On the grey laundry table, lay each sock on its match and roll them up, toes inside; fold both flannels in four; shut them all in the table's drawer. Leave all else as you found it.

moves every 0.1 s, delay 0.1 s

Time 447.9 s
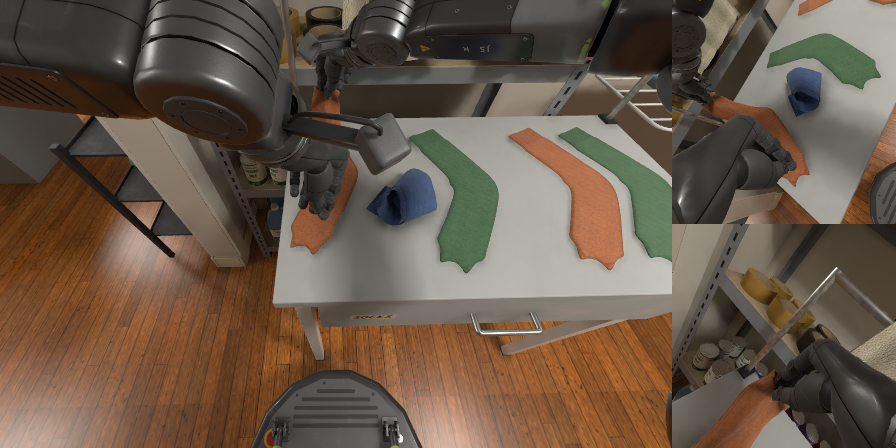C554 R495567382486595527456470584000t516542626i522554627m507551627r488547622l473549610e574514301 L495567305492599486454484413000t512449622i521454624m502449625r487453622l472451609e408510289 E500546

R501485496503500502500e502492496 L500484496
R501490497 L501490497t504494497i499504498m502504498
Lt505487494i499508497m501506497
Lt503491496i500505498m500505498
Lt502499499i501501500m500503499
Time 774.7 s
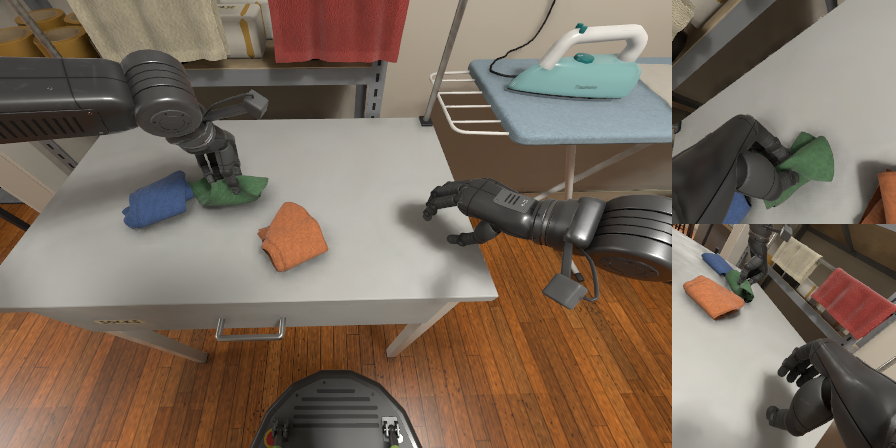C554 R546591316472592527434461564041t515519625i521574625m504575625r487575622l473577609e638545242 L450593342505597478520478405005t517468625i521447626m504449627r487452622l473451609e390522281 E500546

L497496505490494497500
L496496505491494497500
L495496506491494497500
L494496506490493496500
L494497507490493496500
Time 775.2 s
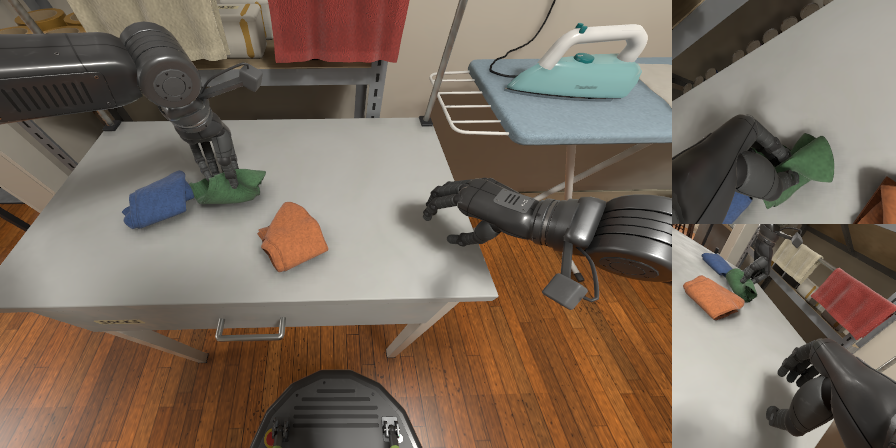C554 R546591316472592527434461564041t515519625i521574625m504575625r487575622l473577609e638545242 L449591344513592464528462412005t517468625i521447626m504449626r487452622l473451609e392523284 E500546

L494497507490493497500
L494498508491494497500
L494498508491494497500
L493499508491494497500
L494499507491494497500
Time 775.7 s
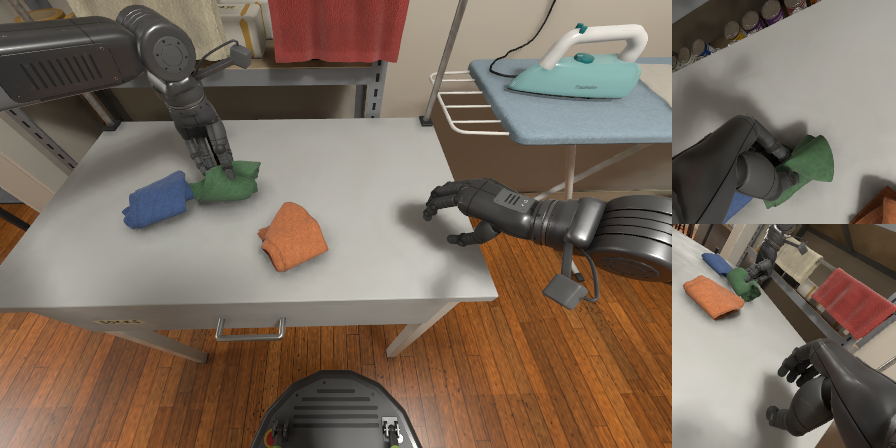C554 R546591316472592527434461564041t515519625i521574625m504575625r487575622l473577609e638545242 L446590347523585452535447423005t516468625i521447626m504449626r487452622l473451609e396525288 E500546

L494500507493493497500
L493500507495492497500
L493501507495491497500e506502505
L493502507495491497500
L493502507496492497500
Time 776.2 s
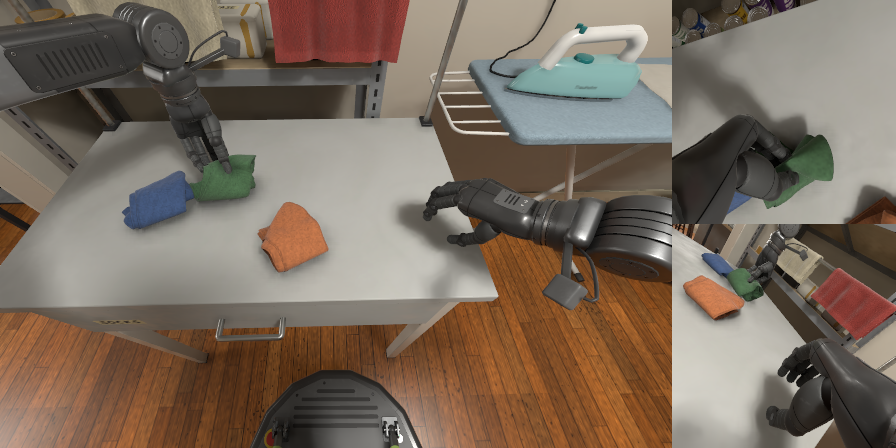C554 R546591316472592527434461564041t515519625i521574625m504575625r487575622l473577609e638545242 L444591351533577446541437434005t516468625i521447626m504449626r487452622l473451609e399528291 E500546

L493503507496492498500
L493503506496493498500
L494504506496493498500
L494505505497494497500
L495506505497495497500
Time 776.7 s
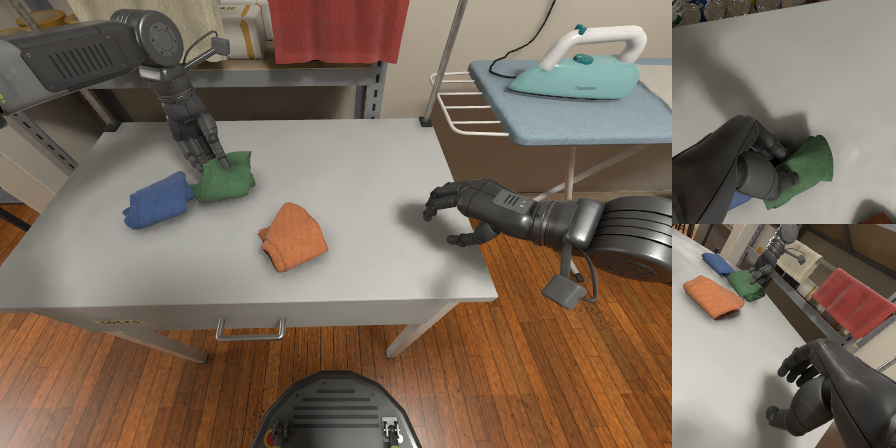C554 R546592316472592527434461564041t515519625i521574625m504575625r487575622l473577609e638545242 L441593355543573446546431444005t516468625i521447626m504449626r487452622l473451609e401530293 E500546

L495507504497496497500
L496507504497496497500
hold
L499501500499499499500
hold
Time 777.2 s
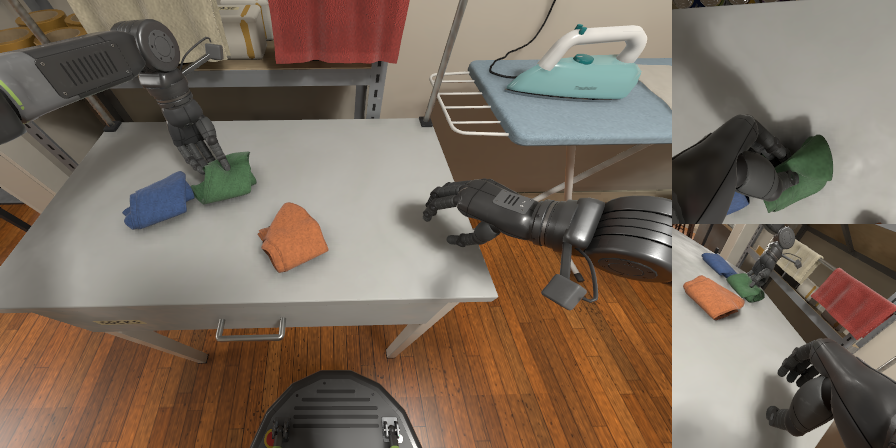C554 R546592316472592527434461564041t515519625i521574625m504575625r487575622l473577609e638545242 L440596357549568446546427449005t516468625i521447626m504449626r487452622l473451609e402534295 E500546

hold
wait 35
L498496498500498500500
L497494497500497501500
L495493496501495501500
L495494496501495501500
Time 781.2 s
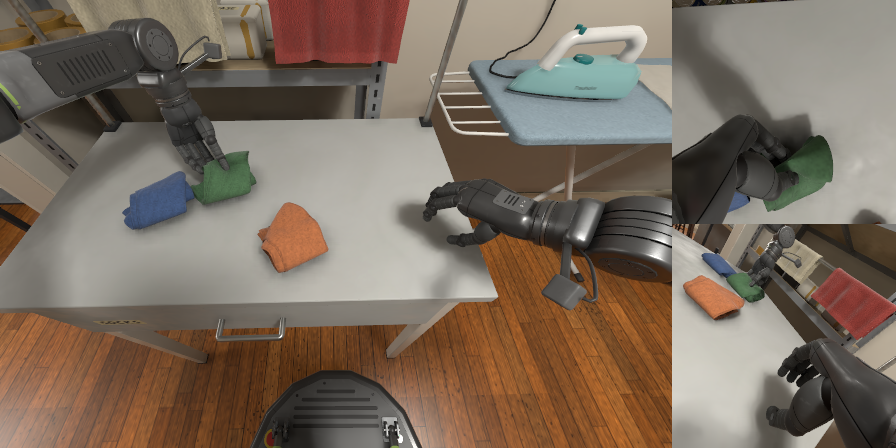C554 R546592316472592527434461564041t515519625i521574625m504575625r487575622l473577609e638545242 L439595356550568447547427450005t516468625i521448626m504449626r487452622l473451609e401534294 E500546

L493495496501493501500
L494497495501493501500
L493501495500494500500
L493504495499495499500
L493506495498495498500
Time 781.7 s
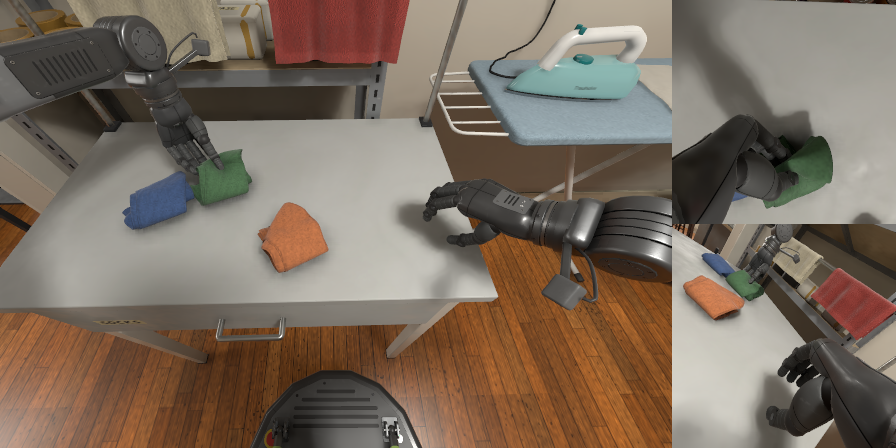C554 R546592316472592527434461564041t515519625i521574625m504575625r487575622l473577609e638545242 L437594355554570453553429454005t516468625i521448626m504449626r487452622l473451609e397532291 E500546

L494506496498495498500
L496504497
hold
hold
hold
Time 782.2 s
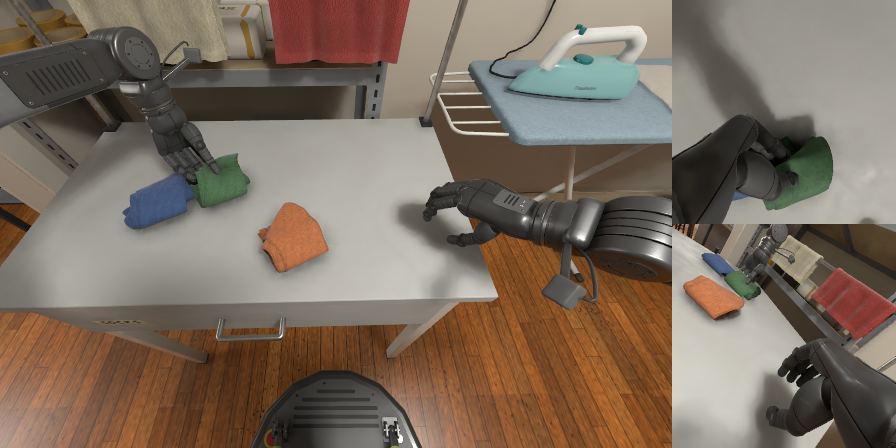C554 R546592316472592527434461564041t515519625i521574625m504575625r487575622l473577609e638545242 L435596354558568455554427458005t515468625i521448626m504449626r487452622l473451609e395534290 E500546

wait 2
L500497499t504463484i498520491m501511494r500499500l499499500
L501495499501500501500t501481493i499505497m500498497r499489501l498492501
L500494500504500504500t500503498i500486500m499484499r499480501l498478501
L498495501506500507500t500514499i500480500m498479500r500479500l500477500e500488497
L496496502508500509500t500518500i500482499m499485499r501488499
L497495502508500510500i500487498m500489499r501491499l501492499
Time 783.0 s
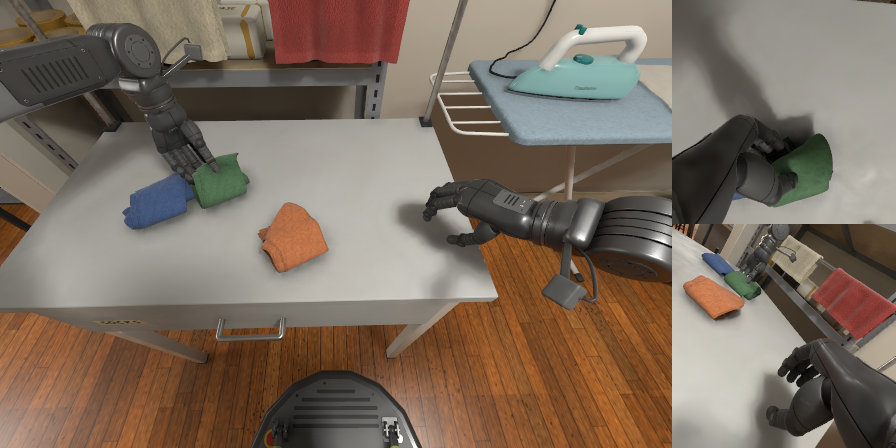C554 R546592316472592527434461564041t515519625i521574625m504575625r487575622l473577609e638545242 L435595354554572458557431456022t515471624i521435626m504434626r486434623l471432611e395532289 E500546

L497497501509500511500t500504500i500495499m500496500r501494500l501495499
L497497501508500511500t500499500i500499500
L498498501508500510500r500498500
L498498501508500510500i500501500
L498498500509500511500
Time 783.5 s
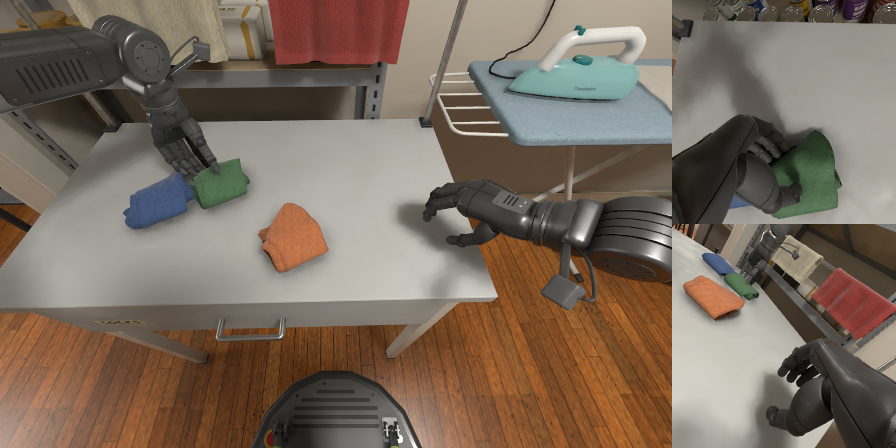C554 R546592316472592527434461564041t515519625i521574625m504575625r487575622l473577609e638545242 L433595356541586468568448447043t515482624i521424625m504424626r488424622l472422609e394527287 E500546

L498498500509500511500
L498498500508500510500
L499498500508500510500
L500495500508500510500
L501491499509500511500
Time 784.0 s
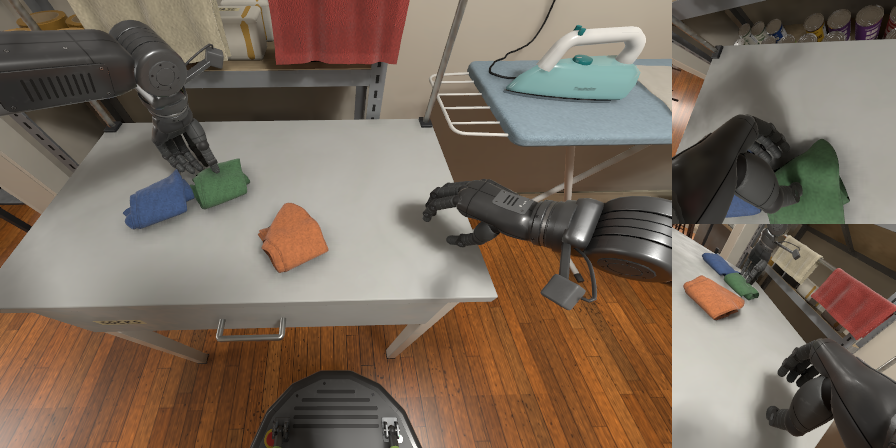C554 R546592316472592527434461564041t515519625i521574625m504575625r487575622l473577609e638545242 L431595357525595481575468442042t515482624i521425625m504424626r487424622l472422609e395523286 E500546

L501489498509500511500e502496500
L501488498509500511500
L500489498508500510500
L501488499508500510500
L501488498508500510500
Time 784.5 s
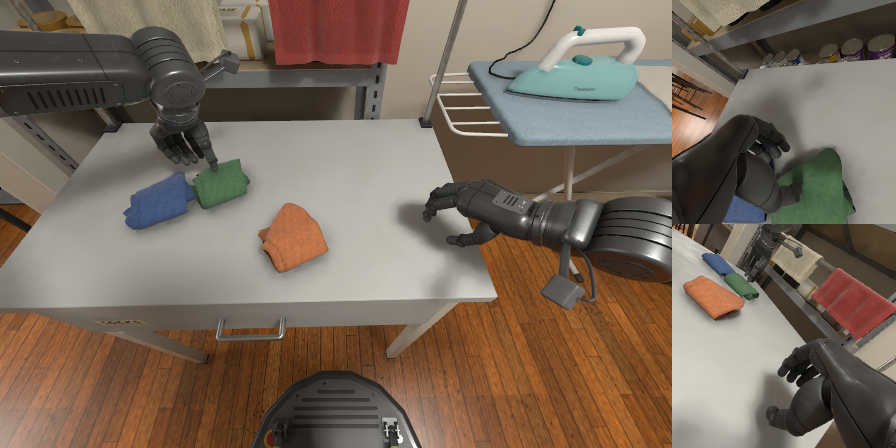C554 R546592316472592527434461564041t515519625i521574625m504575625r487575622l473577609e638545242 L431591357507600495578491439042t515482624i521425625m504424626r487424622l472422609e396520286 E500546

L501488498508500510500
L500491498
L500496499502500503500
hold
hold
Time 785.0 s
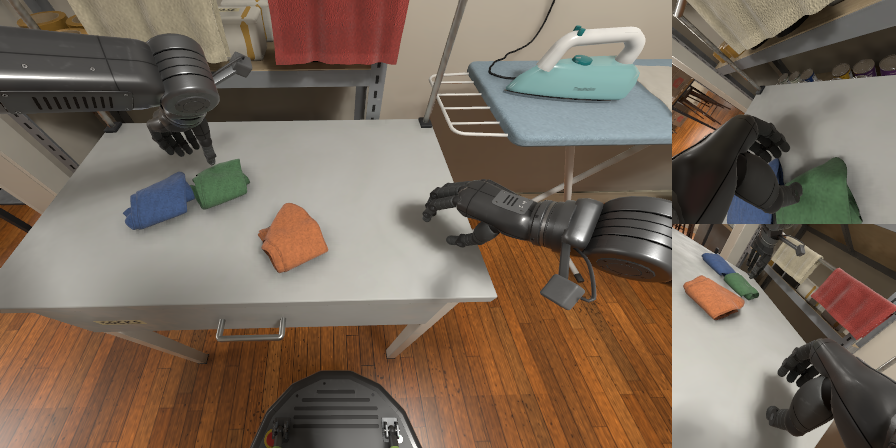C554 R546592316472592527434461564041t515519625i521574625m504575625r487575622l473577609e638545242 L431587357495600504579507439042t515482624i521425625m504424626r487424622l472422609e399517287 E500546

hold
E500492
E500470
E500443
E500426
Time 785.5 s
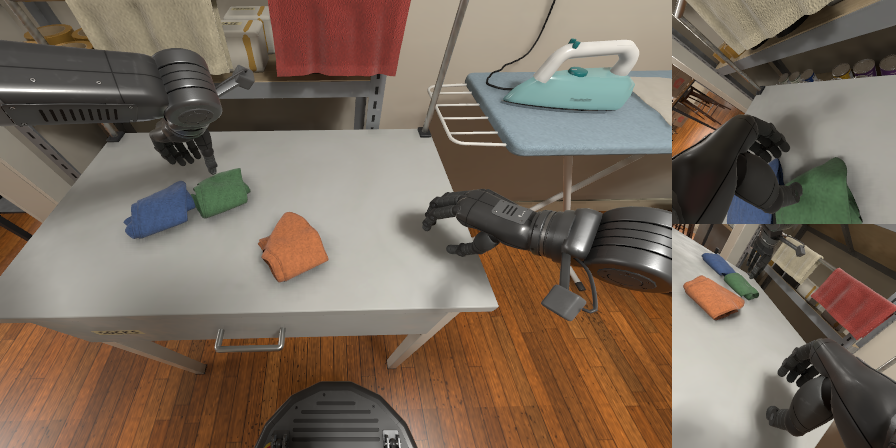C551 R546593315472592527434461564041t515519625i521574625m504575625r487575622l473577609e638546241 L431588356494600504579507438042t515482624i521425625m504424626r487424622l472422609e399518286 E500543

E500432
hold
hold
hold
hold
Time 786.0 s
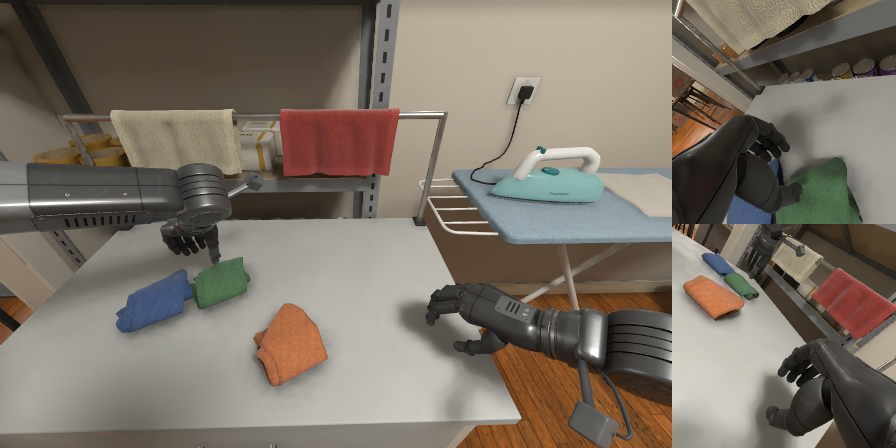C536 R546598312472592527434461564041t515519625i521574625m504575625r487575622l473577609e638551238 L431593353494600504578507438042t515482624i521425625m504424626r487424622l472422609e399523282 E500527

hold
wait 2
R500496500t500496500i500504500m500504500r500505500l500505500 L501491499502502501500t500505500i500496500m500495500r500496500l500495500
R500494502501501500500t500490500i500510500m500510500r500510500l500507500 L503482499503505501500t500509500i500491500m500491500r500491500l501493500
R500491503501502500500 L505473498505508502500
R500490503501502501500l500505500 L506470498505509502500l500497500e496487489
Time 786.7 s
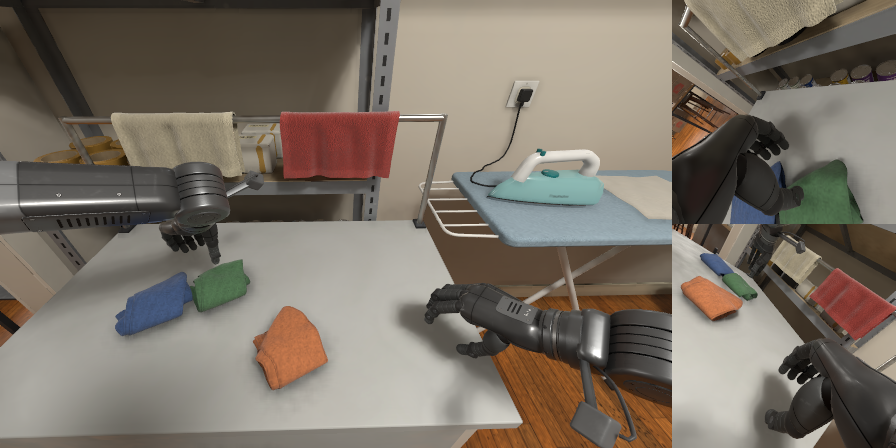C535 R546597312472592528434461564054t515513625i521581625m504581625r487582622l472583610e638551237 L432589353494600507576509435055t515488624i521418625m504418626r487418622l473416609e398522281 E500527

R500489503501502501500 L507468499505510503500l499498500e498485489
R500489504501503501500 L508466500506511503500e498486489
R500488505 L510465500506512503500l500499500e498487489
R500487505501503501500 L511463501507513503500
R500486505501503501500 L512461501507513504500
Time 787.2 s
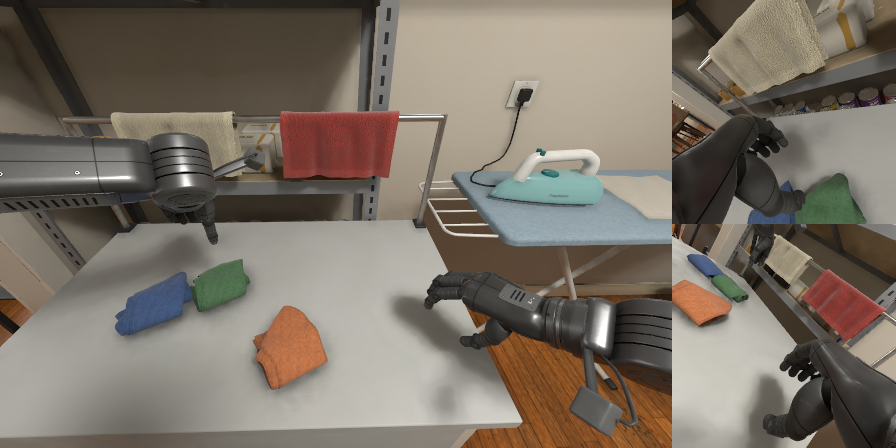C535 R546592315472591530437459566060t515509625i521584625m504584625r487585622l472587610e638550238 L436573353491598518562519424060t515491624i521416625m504416626r487415622l472413609e397515276 E500527

R500486505501503501500 L512459502508513503500
R500485505501503500500 L514458503508513502500
R500485506501503500500 L515456505508512501500e498489489
R500484506501503501500 L517454507508512501500e503487491
R500485506501503501500 L518452509507512500500e504488493
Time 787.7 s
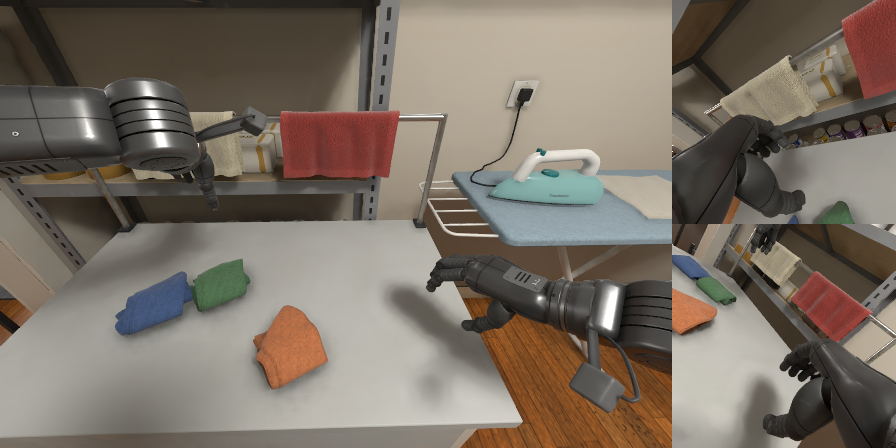C535 R546585318473590533441457569060t515509625i521584625m504584625r487585622l472586610e637549239 L443553356492594532545532416060t515491624i521416625m504416626r487415622l472413609e395510271 E500527

R501485506502503501500 L520452512508513500500e506491497
R500485506502503501500 L520454514508512500500e507492499
R501485506501504501500 L520459516508512500500e508494502
R500484505501504501500 L520463517508512500500e509496504
R500485505501503501500 L519470518508512500500e508498506
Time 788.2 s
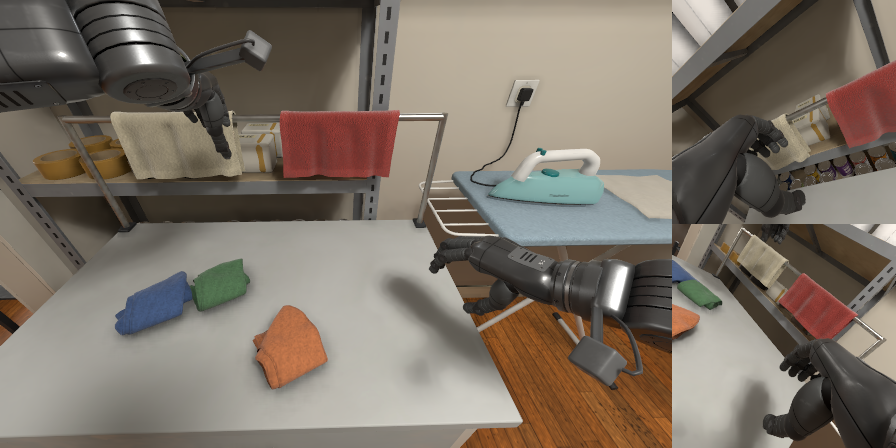C535 R547579321473589536446455571060t515509625i521584625m504584625r487585622l472586610e637547240 L453532364499590544527542413060t515491624i521416625m504416626r487415622l472413609e399506269 E500527

R499486505501503500500 L519478519507511500500
R500485506501503501500 L518484521507510499500
R500486505502503501500 L518490523506510499500
R500488505 L516493525505509498500
R500488504501502500500 L516494527505508498500
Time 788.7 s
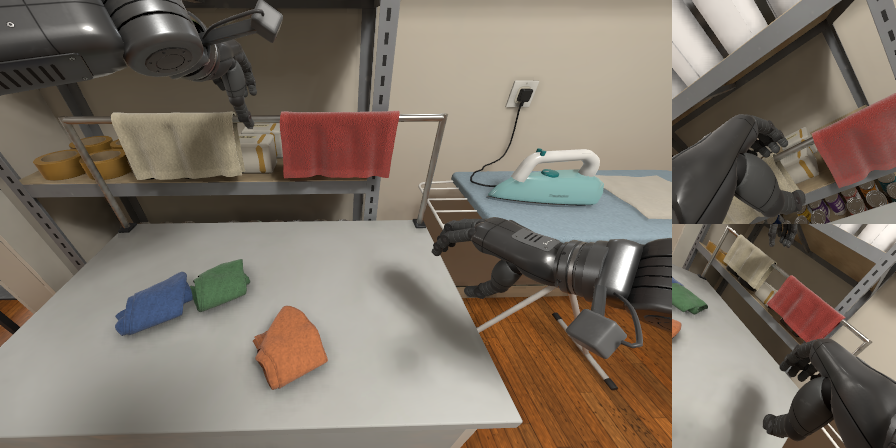C535 R547572324473588539450453573060t515509625i521584625m504584625r487585622l472586610e636545242 L463524375508585552511551415060t515491624i521416625m504416626r487415622l472413609e403506274 E500527

R500489504501502500500 L514495528505507498500e515506515
R500489503501503500500 L513497527504506498500
R499491502 L512497525503505498500
R499491502501502501500 L510498522503504499500
R499494501 L506499514503503499500
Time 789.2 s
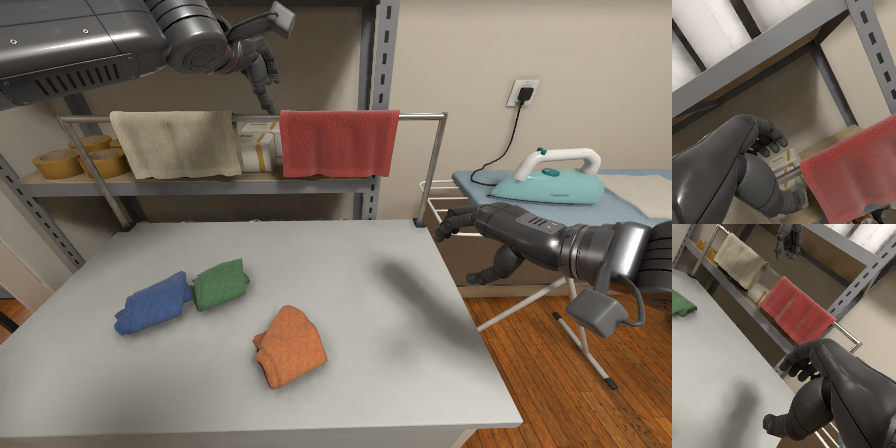C535 R547568326475588541453452574060t515509625i521584625m504584625r487585622l472586610e636543243 L470522388516581556504556417060t515491624i521416625m504416626r487415622l472413609e410509281 E500527

hold
L499498499
L498498498500500500500
hold
hold
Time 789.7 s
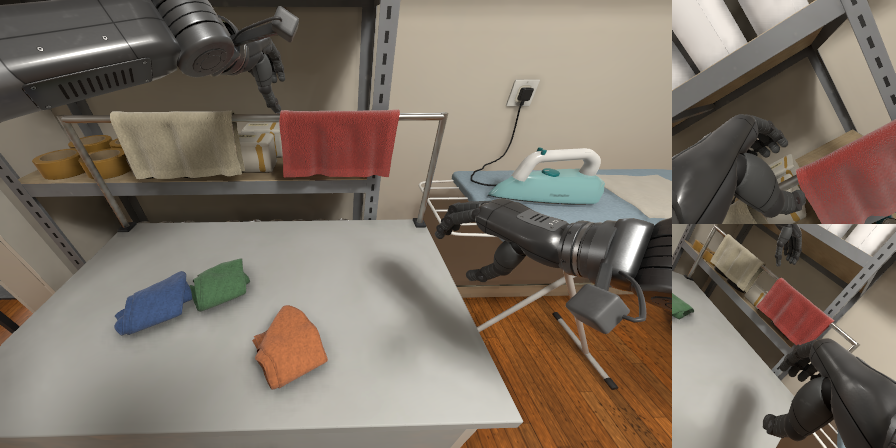C535 R547567327474587541454451574060t515509625i521584625m504584625r487585622l472586610e636543244 L471522391517580557503558418060t515491624i521416625m504416626r487415622l472413609e412511283 E500527

hold
hold
R497498499498500502500 L499499498
R495497499496500505500
R492495499494501509500
R489493500492502513500
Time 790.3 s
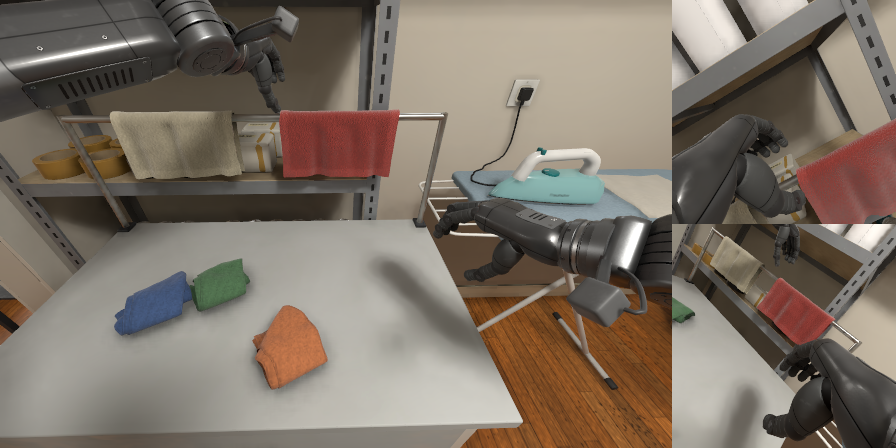C535 R546566327470587538456452576060t515509625i521584625m504584625r487585622l472586610e635542244 L471522390517580557503557418060t515491624i521416625m504416626r487415622l472413609e412511283 E500527

R486490500489503517500e496492507
R483487501486503521500
R481482501483504525500
R479478502480505529500
R478473504477506533500e494490512
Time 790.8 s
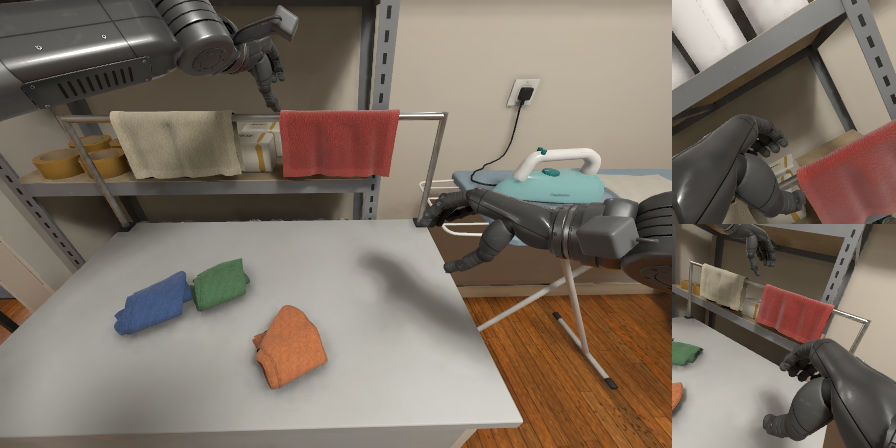C535 R538560326444580521475459588060t515509625i521584625m504584625r487585622l472586610e634539247 L471522390517580557503557418060t515491624i521416625m504416626r487415622l472413609e412511283 E500527

R477468506474506537500
R478462509472506540500
R480457513469507543500e492492516
R483452517466508545500e490489517
R486447521464508547500e489487517
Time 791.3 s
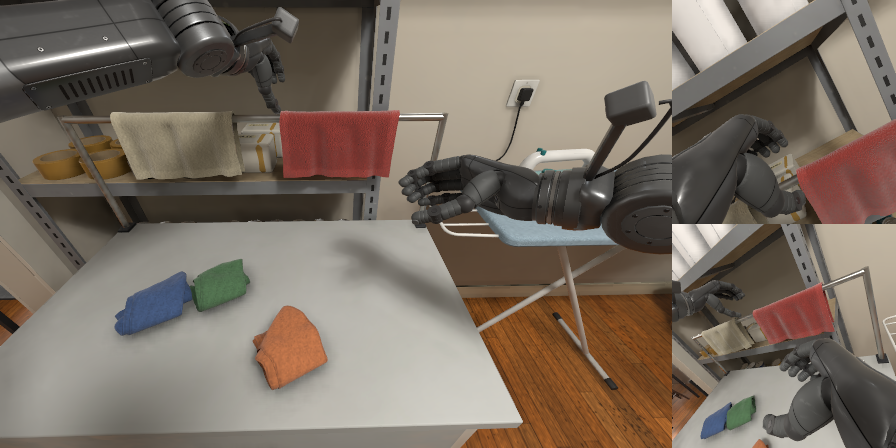C535 R527542330406535501500498600060t515509625i521584625m504584625r487585622l472586610e631536254 L471522391517580557503557418060t515491624i521416625m504416626r487415622l472413609e412511283 E500527

R491444525461507550500e488488518
R496443530460507552500e488489518
R502443536458507555500e487491520
R508447539457506557500e485490520
R513452543456505558500
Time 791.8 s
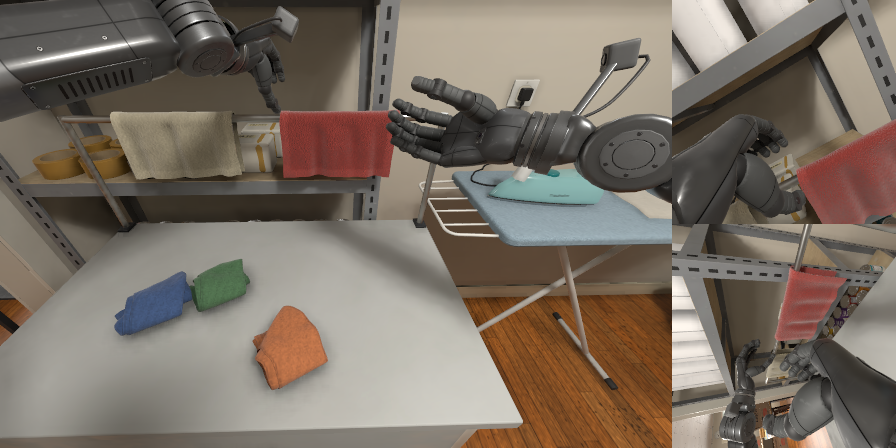C535 R524513346412456516485559580060t515509625i521584625m504584625r487585622l472586610e625530262 L471522391517580557503557418060t515491624i521416625m504416626r487415622l472413609e412511283 E500527

R518460544456504559500
R520466545457503560500
R522475545457502562500
R521484543459502561500e482492518
R519493540460502561500e481492518
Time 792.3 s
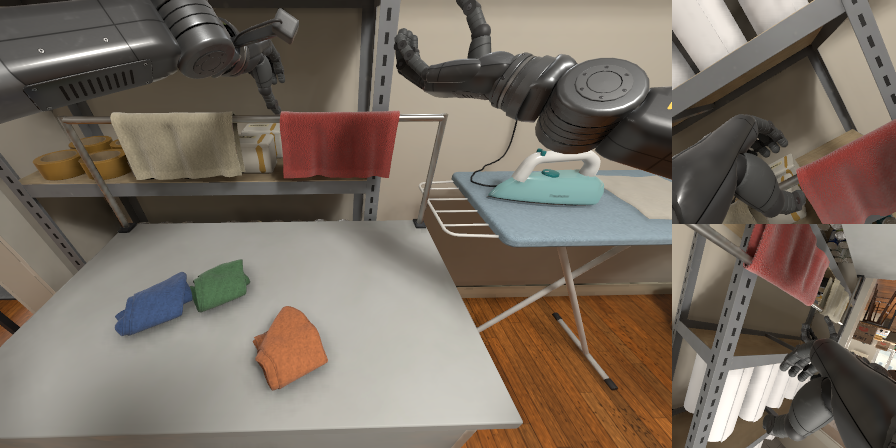C535 R536495370478429567424555534060t515509625i521584625m504584625r487585622l472586610e618526271 L471522391517580557503557418060t515491624i521416625m504416626r487415622l472413609e412511283 E500527

R517500537462502561500e481493517
R513507532464502560500e481493516
R509513528465502560500e481495516
R503515523467502557500e481495515
R499519519468503556500e481495514
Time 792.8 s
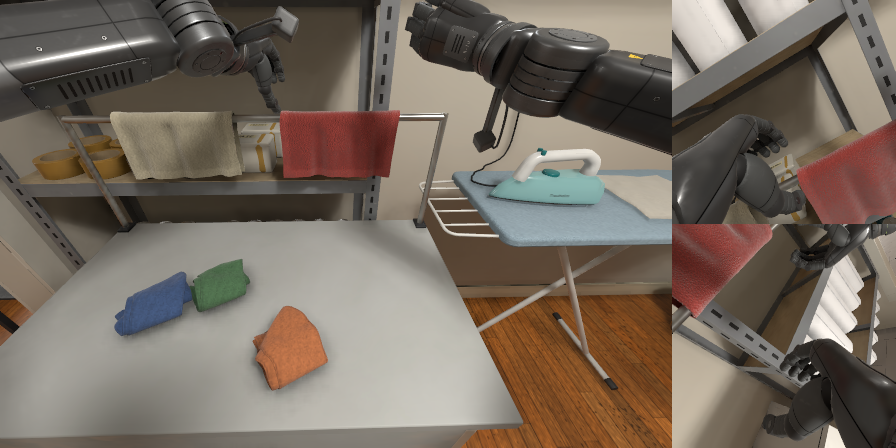C535 R545500388527490596405480524060t515509625i521584625m504584625r487585622l472586610e609522278 L471522390517580557503557418060t515491624i521416625m504416626r487415622l472413609e412511283 E500527

R494520514471505552500e481495513
R491520510473506549500e481497514
R488519506475506545500e483498512
R487518504476506542500e484499511
R486515502478506538500e485498509
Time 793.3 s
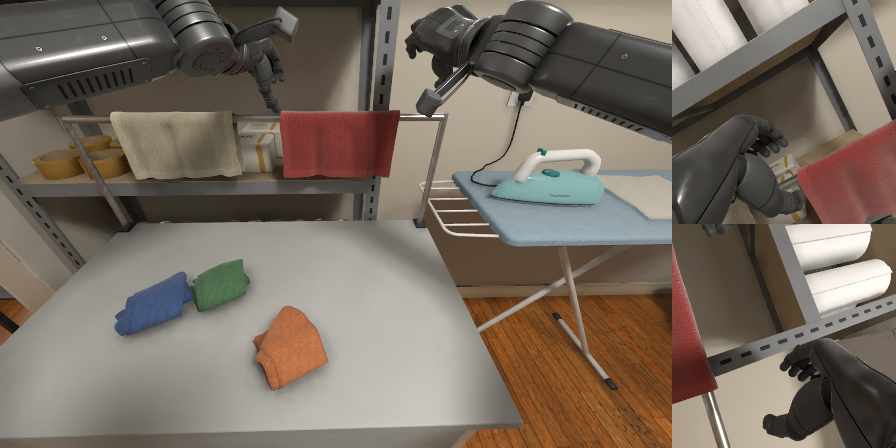C535 R541513394515554583448433553060t515509625i521584625m504584625r487585622l472586610e600521284 L471522390517580557503557418060t515491624i521416625m504416626r487415622l472413609e412511283 E500527

R486514500481506533500e487499508
R486512499483505528500e488499507
R488509497486505524500e490499506
R489507497488504520500e492501505
R491505497490504515500e493501504
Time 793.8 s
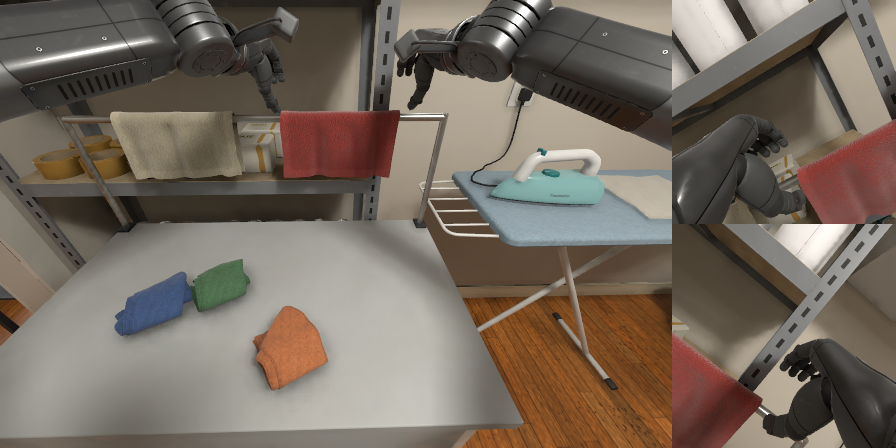C535 R534520393487577562487437576060t515509625i521584625m504584625r487585622l472586610e595520287 L471522390517580557503557418060t515491624i521416625m504416626r487415622l472413609e412511283 E500527

R494503498493502510500e494499503
R496501498496501506500
hold
hold
hold
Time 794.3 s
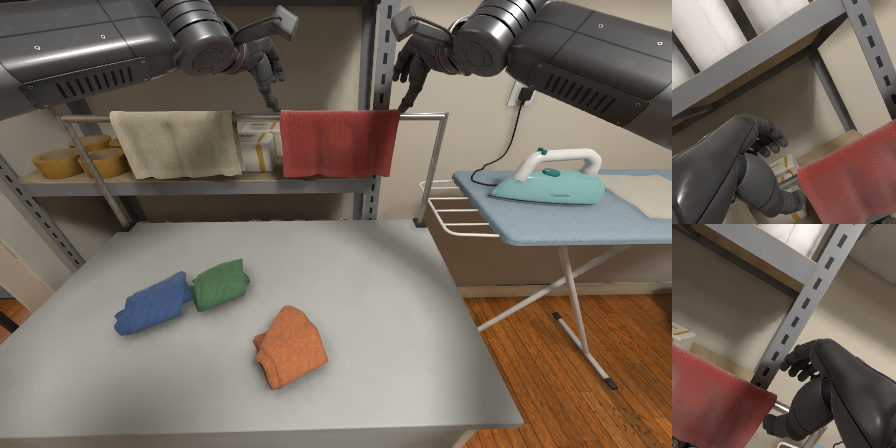C535 R531522392479580556497443582060t515509625i521584625m504584625r487585622l472586610e593519288 L471522390517580557503557418060t515491624i521416625m504416626r487415622l472413609e412511283 E500527

hold
hold
hold
R501499499
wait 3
R499502500t500504500i500497500m500497500r500497500l500498500 L501502501t500497500i500503500m500503500r500503500l500503500
R499505503t500506500i500495500m500495500r500495500l500496500 L502505504t500494500i500505500m500505500r500505500l500505500
R498508506i500495500r500495500 L502508506i500505500m500505500r500505500l500505500
R498509508t500504500i500498500m500499500l500497500 L502509507t500491499i500504500m500502499
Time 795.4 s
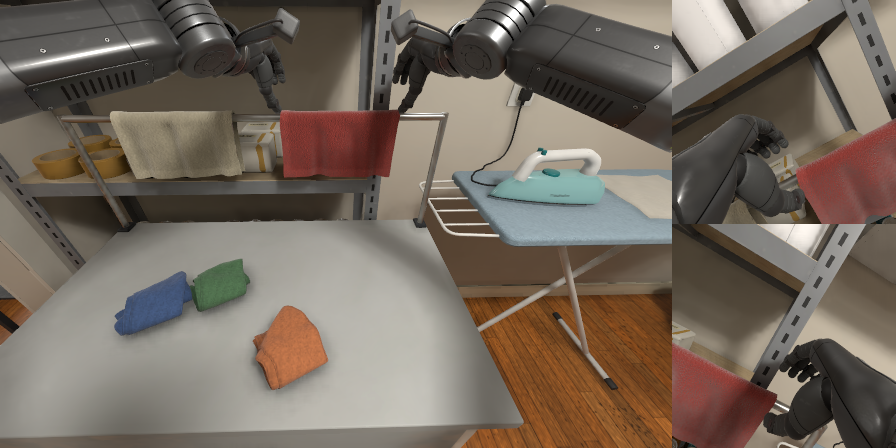C535 R531523393479580556497443582054t515512625i521581625m504582625r487582622l472584610e593520289 L471523391517580557503557418055t515488624i521418625m504418626r487418622l472417609e413511284 E500527

R497510508t501512498i500494499m500497499 L502511508t500499500i500502500m500502500
R497511508t500502500i500498500m500499500 L503512509t500494500i500504500m500503500
R497512509t500497500i500501500 L504512509t499503500i500499500m500501500
R497513510m500500501 L504512509i500499500e509505507
R497513509i500501500 L503512509m500499500
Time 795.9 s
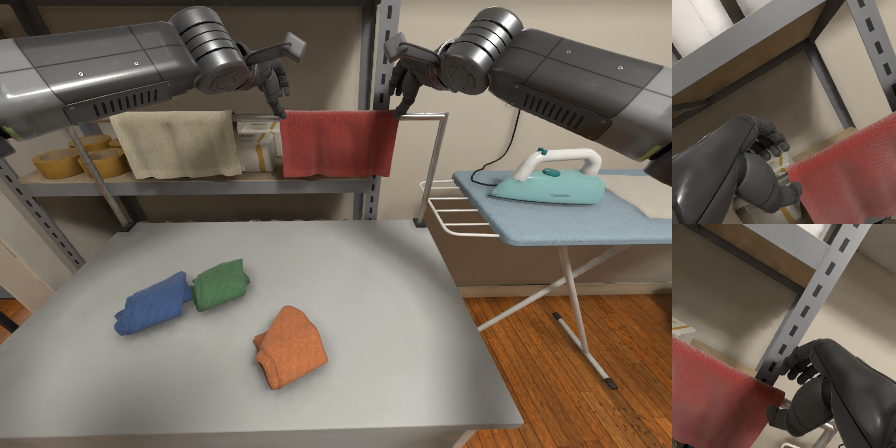C535 R530528397479580556497443582045t515518624i521577625m504579625r487579622l472581610e590523291 L473528395517580557503557418043t515481624i521423625m504423625r487421622l472419609e415514287 E500527

R498512509 L503512510
R498510508 L503511509
R497510507 L503510508
R498509506 L502509506
R498507505 L502507504
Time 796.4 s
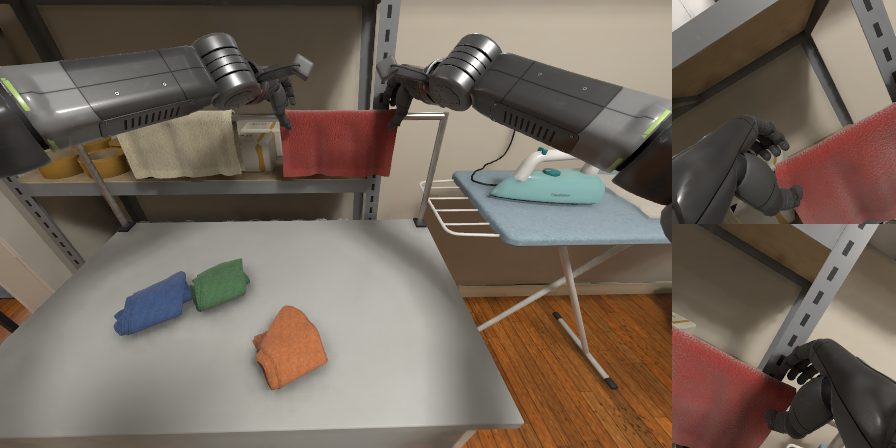C536 R529534402479580555497443582048t515515624i521578625m504579626r487579622l472581610e588526294 L474534400517581557503557418048t515485624i521422625m504422625r487421622l472419609e418517289 E500527

L501504502
hold
hold
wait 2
Rm501502500
L499498499
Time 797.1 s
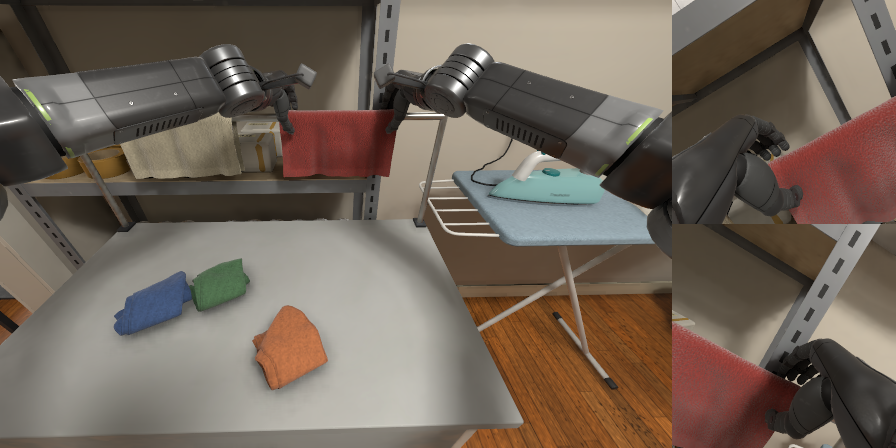C536 R529536404479580556498442582048t515515624i521578625m504578625r487579622l472581610e586527295 L475537402517580557503557418048t515485624i521422625m504422625r487421622l472419609e419518291 E500527

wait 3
Rt500503500i500497500m500498500r500497500 Lt500497500i500503500m500503500r500503500l500503500
Rt500505500i500495500m500496500r500495500l500497500 Lt500495500i500505500m500505500r500505500l500505500
Rm500495500r500495500 Lm500505500r500505500l500505500
Rt500504500i500496500m500495500r500495500l500497500 Lt500496500i500505500m500505500r500505500l500505500
Rt500504500i500496500m500496500r500495500l500497500 Lt500497500i500504500m500505500r500506500l500505500
Ri500496500m500495500r500495500l500497500 Lt500497500i500504500m500505500r500506500l500505500
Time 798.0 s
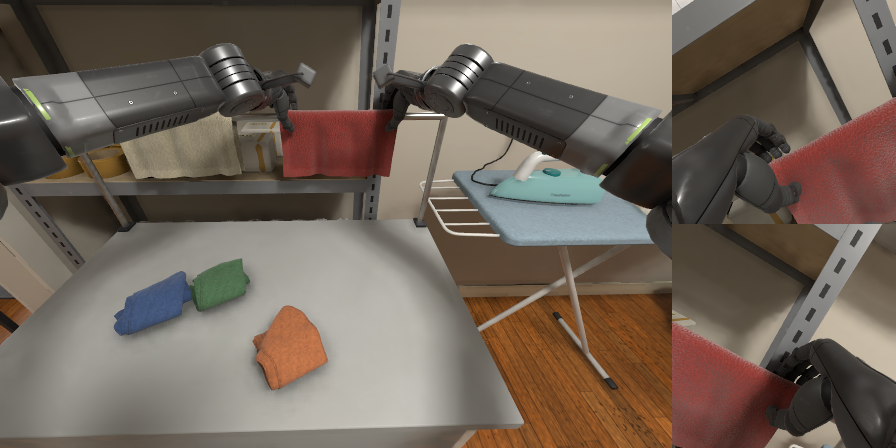C536 R528537404479580556497443582038t515520624i521573625m504572625r487573622l472578610e586527295 L475537402517580557503557418038t515480624i521427625m504428625r487426622l472425609e419518291 E500527

Rt500504500i500496500m500495500r500495500l500497500 Lt500497500i500504500m500505500r500506500l500505500
Rt500504500i500496500m500495500r500495500l500497500 Lt500497500i500504500m500505500r500506500l500505500
R500499499t500504500i500496500m500495500r500495500l500496500 Lt500497500i500504500m500505500r500506500l500505500
Rt500504500i500495500m500495500r500494500l500496500 Lt500496500i500505500m500505500r500506500l500505500
Rt500504500i500495500m500494500r500494500l500496500 Li500505500m500506499r500506500l500505500
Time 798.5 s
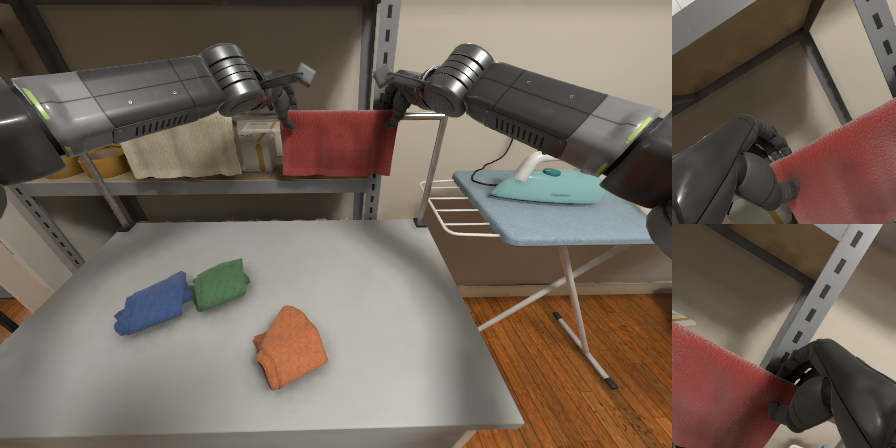C536 R528536404479580556497443582026t515526624i521567625m504566626r487566622l472573610e586527295 L475536402517580557503557418027t515476624i521433625m504435626r487436622l472433609e419518291 E500527

Rt500504500i500495500m500493499r500493499l500495500 Lt500496500i500506500m500507499r500506500l500505500
Rt500504500i500494500m500493499r500492499l500494500 Lt500496500i500506499m500507499r500501499l500505500
Rt500505500i500493500m500497499r500497499l500494500 L500500497t500496500i500507499m500502499l501505500
Rt500506500i500491499l500494499 Lt500495500i500503499l501505500
Rt500503499i499494498m501495498r501496498l501492499 Lt500495500l500505500
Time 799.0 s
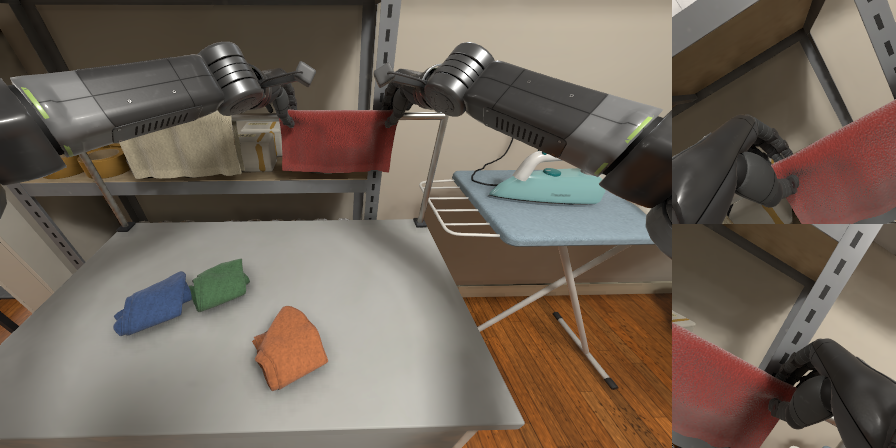C536 R528536404479580556497442582020t515529625i521564627m503564627r487563623l472565610e586527294 L474536402517580557503558418020t515472624i521436626m504437627r487440622l472441609e419518290 E500527

Rt500508498i499491497m501493498l501492500 Lt500494500l500500499
Rt500511497i499490497m501492498 Lt500493499l500500499
Rr500496499l500499500 Li500505499m500504499
Rl500497499 Lt501489497i499508498m500505498
hold
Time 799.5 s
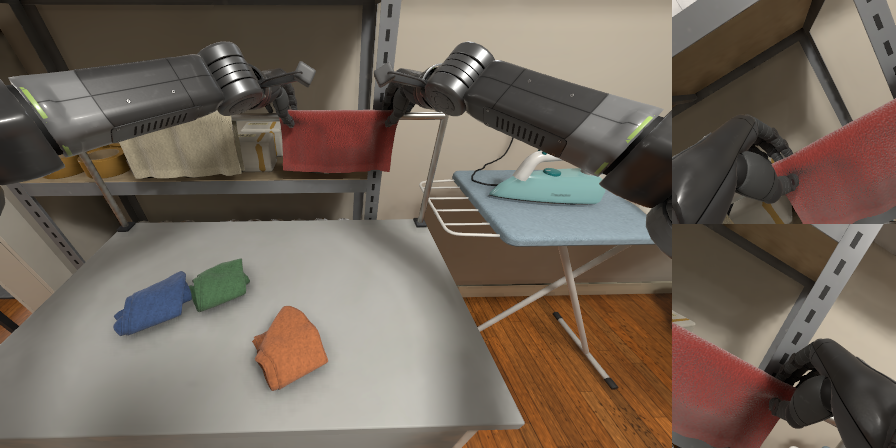C536 R528536404479580556497442582019t515529625i521563627m504563627r487563623l472558610e586527294 L474536402517580557502558418019t515470625i521435626m504436626r487439622l472442609e419518290 E500527

Rm500493497l500498499
hold
Lm501505498
hold
hold
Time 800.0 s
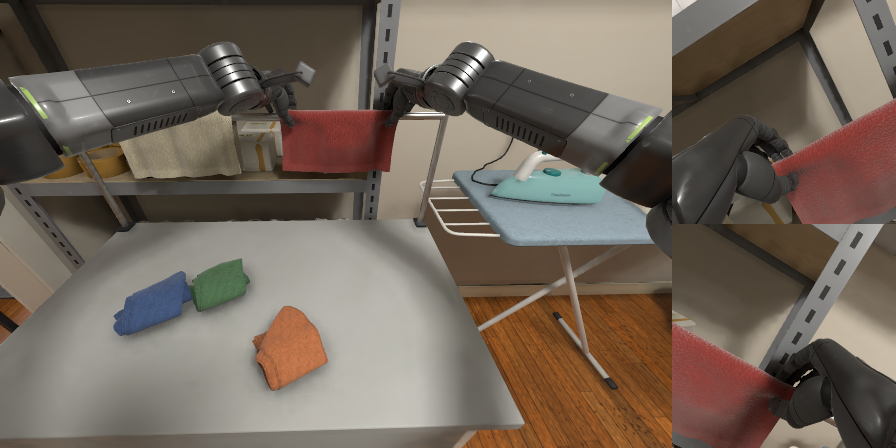C536 R528536404479580556497442582019t515530625i521563627m504563627r487563623l472558609e586527294 L474536402517580557502558418019t515470625i521436626m504436626r487439622l472442609e419518290 E500527

Rl501499500
hold
hold
hold
hold
hold
